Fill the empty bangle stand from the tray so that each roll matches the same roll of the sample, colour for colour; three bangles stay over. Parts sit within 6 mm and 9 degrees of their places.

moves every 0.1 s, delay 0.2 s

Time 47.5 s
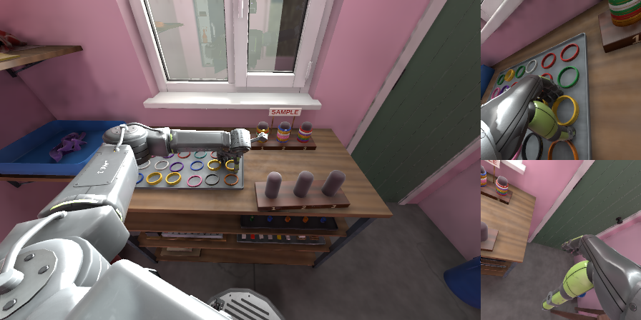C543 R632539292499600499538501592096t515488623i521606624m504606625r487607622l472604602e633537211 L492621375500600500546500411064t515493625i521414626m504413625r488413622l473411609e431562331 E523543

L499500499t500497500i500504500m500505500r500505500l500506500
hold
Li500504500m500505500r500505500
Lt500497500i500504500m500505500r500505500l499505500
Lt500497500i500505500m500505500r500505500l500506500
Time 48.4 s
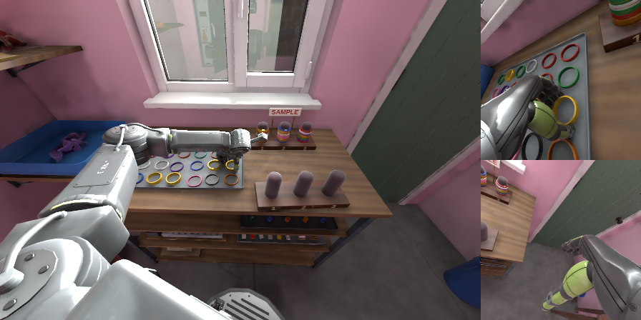C543 R632539292499600499538501592096t515488623i521606624m504606625r487607622l472604602e633537211 L492621375500600500546500411055t515490625i521419626m504421625r488423622l473423609e431562331 E523543

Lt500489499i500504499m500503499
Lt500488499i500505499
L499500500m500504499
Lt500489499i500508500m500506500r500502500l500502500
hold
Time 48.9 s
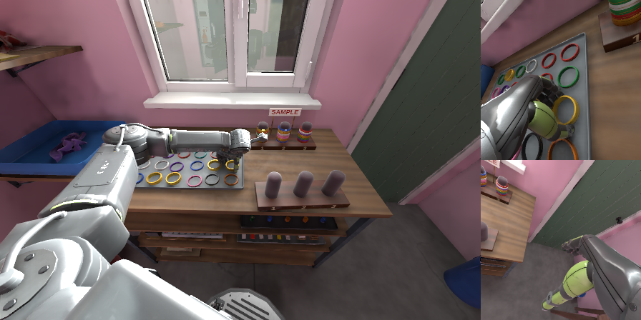C543 R632539292499600499538501592096t515488623i521606624m504606625r487607622l472604602e633537211 L492621375500600500546500411052t515488624i521419625m504421625r488425622l473423609e431562331 E523543

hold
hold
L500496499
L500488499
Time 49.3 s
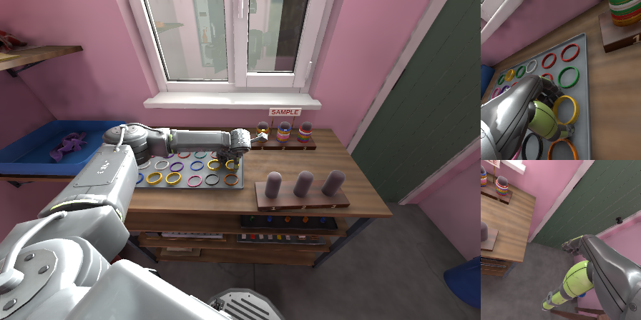C543 R632539292499600499538501592096t515488623i521606624m504606625r487607622l472604602e633537211 L492621376500600500546500411052t515488624i521420626m503422626r488427622l473425609e431562331 E523543

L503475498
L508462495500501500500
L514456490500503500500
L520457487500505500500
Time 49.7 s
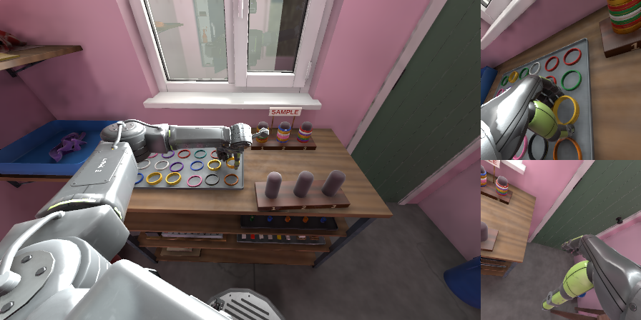C543 R632538292499600499538501592096t515488623i521606624m504606625r487607622l472604602e633537211 L494611374500600500546500411052t515488624i521420626m503422626r488427622l473425609e432558331 E523543

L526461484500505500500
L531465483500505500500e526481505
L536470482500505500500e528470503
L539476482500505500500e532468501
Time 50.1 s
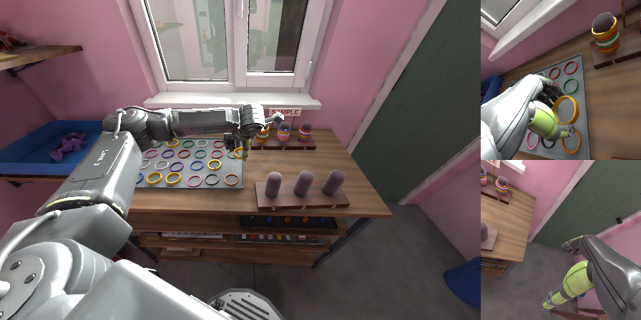C543 R632539292499600499538501592096t515488623i521606624m504606625r487607622l472604602e633537211 L503596369500600500540500408052t515488624i521420626m503422626r488427622l473425609e436552333 E523543

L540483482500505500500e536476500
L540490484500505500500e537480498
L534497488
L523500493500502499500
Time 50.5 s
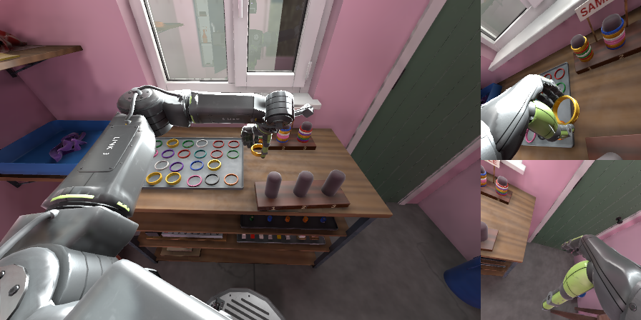C543 R632539292499600499538501592096t515488623i521606624m504606625r487607622l472604602e632538212 L520588362500600500533500406052t515488624i521420626m503422626r488427622l473425609e450541334 E523543

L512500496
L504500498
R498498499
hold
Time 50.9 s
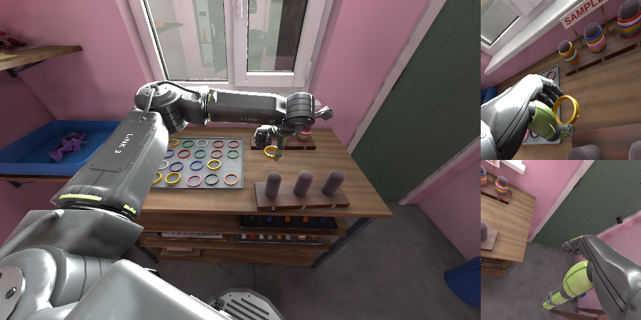C543 R632538292499600499538501592096t515488623i521606624m504606625r487607622l472604602e632537212 L530588359500600500530500405052t515488624i521420626m503422626r488427622l473425609e460538333 E523543

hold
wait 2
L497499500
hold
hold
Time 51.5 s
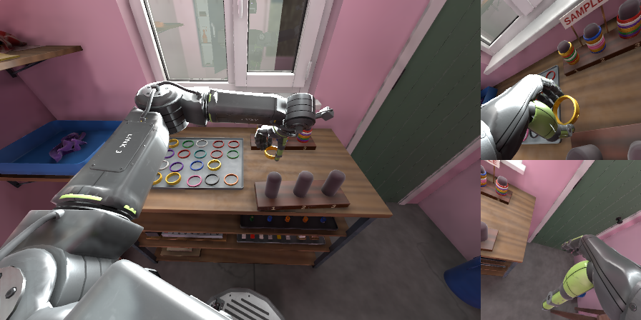C543 R632538292499600499538501592096t515488623i521606624m504606625r487607622l472604602e632537211 L530588359500600500530500405052t515488624i521420626m503422626r488427622l473425609e460538333 E523543

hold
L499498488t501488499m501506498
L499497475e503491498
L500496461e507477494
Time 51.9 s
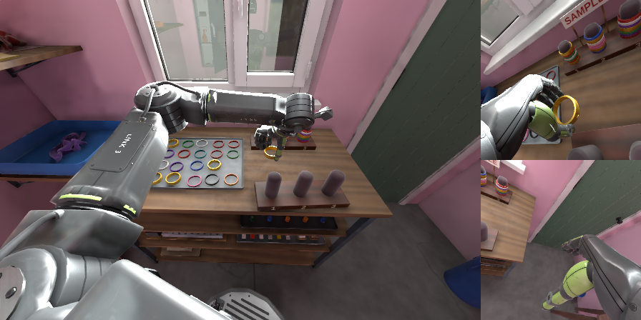C543 R632538292499600499538501592096t515488623i521606624m504606625r487607622l472604602e632537211 L529588359500600500531500405052t515488624i521420626m503422626r488427622l473425609e460538333 E523543

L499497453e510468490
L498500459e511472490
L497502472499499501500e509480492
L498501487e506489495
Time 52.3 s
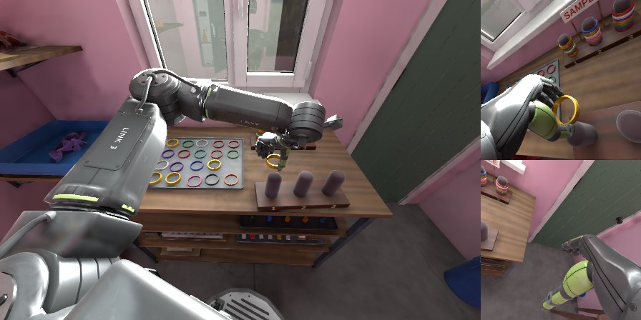C543 R632538292499600499538501592096t515488623i521606624m504606625r487607622l472604602e632537211 L530587342501600501530501405052t516488624i521420626m504422625r488427622l473425609e463527330 E523543

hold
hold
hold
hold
